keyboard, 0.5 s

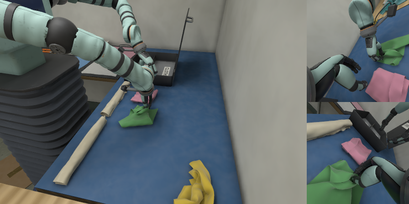R -32 498 656, -4 99 -14, 27 14 95, 0, tips 13 36 102, 18 47 104, 3 45 103. L -28 395 774, 2 100 -2, -76 3 64, 33, tips 12 -17 104, 18 -63 105, 3 -63 105. Base. Camera 527, 0 58 81, 100 0 0

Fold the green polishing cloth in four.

R> d1 f1 w3 i1 thumb 0 -8 3 index 1 4 1 middle 0 3 1 L> x1
